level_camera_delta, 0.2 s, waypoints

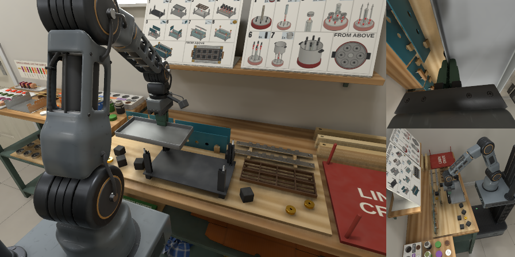R -124 382 684, 0 100 1, -35 0 -94, 3. Base. Camera 560, -1 52 85, 100 3 0

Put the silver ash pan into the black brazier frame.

R523498491499499499497 B500500500
